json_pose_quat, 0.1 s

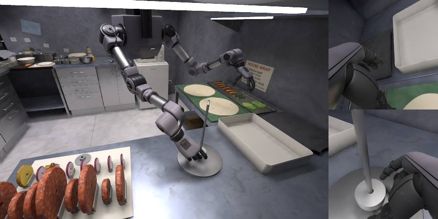R 711 -139 55, -2 53 -85, 100 -5 -6, 49, tips 15 3 124, 24 90 126, 5 44 74, -11 40 66, -27 37 59. L 592 425 207, 0 0 -100, -100 0 0, 96, tips 15 12 123, 26 -105 124, 5 -106 125, -16 -106 122, -40 -102 103. Base. Camera 1020 -592 590, -67 55 -50, 63 78 1
{"right": {"position": [0.711, -0.139, 0.055], "rotation": [0.212, -0.701, -0.656, -0.180], "gripper": 0.049, "thumb": [0.015, 0.003, 0.124], "index": [0.024, 0.090, 0.126], "middle": [0.005, 0.044, 0.074], "ring": [-0.011, 0.040, 0.066], "little": [-0.027, 0.037, 0.059]}, "left": {"position": [0.592, 0.425, 0.207], "rotation": [0.000, 0.707, -0.707, 0.001], "gripper": 0.096, "thumb": [0.015, 0.012, 0.123], "index": [0.026, -0.105, 0.124], "middle": [0.005, -0.106, 0.125], "ring": [-0.016, -0.106, 0.122], "little": [-0.040, -0.102, 0.103]}, "base": [0.000, 0.000, 0.000]}

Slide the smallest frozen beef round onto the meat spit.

{"right": {"position": [0.710, -0.168, 0.062], "rotation": [0.213, -0.708, -0.649, -0.179], "gripper": 0.044, "thumb": [0.015, 0.005, 0.124], "index": [0.024, 0.089, 0.126], "middle": [0.005, 0.043, 0.074], "ring": [-0.012, 0.041, 0.065], "little": [-0.027, 0.037, 0.060]}, "left": {"position": [0.592, 0.424, 0.207]}}
